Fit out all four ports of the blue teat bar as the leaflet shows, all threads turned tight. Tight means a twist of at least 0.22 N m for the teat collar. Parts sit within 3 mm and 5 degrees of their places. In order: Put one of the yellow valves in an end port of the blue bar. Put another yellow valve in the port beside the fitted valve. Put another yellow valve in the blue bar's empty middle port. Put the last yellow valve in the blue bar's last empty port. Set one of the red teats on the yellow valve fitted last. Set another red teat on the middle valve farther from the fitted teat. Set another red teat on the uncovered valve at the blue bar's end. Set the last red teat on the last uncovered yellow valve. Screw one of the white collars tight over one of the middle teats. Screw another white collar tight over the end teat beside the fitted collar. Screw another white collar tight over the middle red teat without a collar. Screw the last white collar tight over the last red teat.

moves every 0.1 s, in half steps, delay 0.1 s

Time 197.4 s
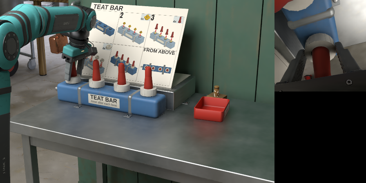C519 R439620650479597512449500414055

R501496498500598500500
R501496498500618500500
R501496498500620500500
R501496498500616500500
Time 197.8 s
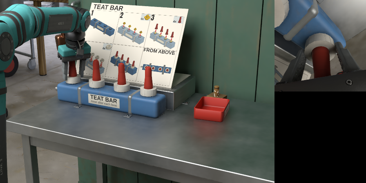C519 R439620650489597521411500454055

R501496498500612500500
R501496498502612501500
R501496498502612501500
R501496498502614501500
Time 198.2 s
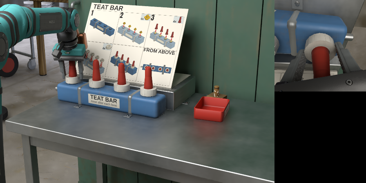C519 R439620650505597523402500522055

R501496498502614501500
R501496498500616500500
R501496498500618500500
R501496498500622500500
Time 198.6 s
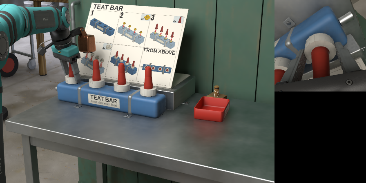C519 R439620650519597514440500580055

R501496498501626498500
R503496499501628498500
R501496498500630500500
R501496498502628501500
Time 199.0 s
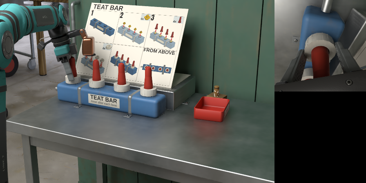C519 R439620650525597497511500599055

R501498498502618501500
R501498498500606500500
R503496499500590500500
R501498498500574500500
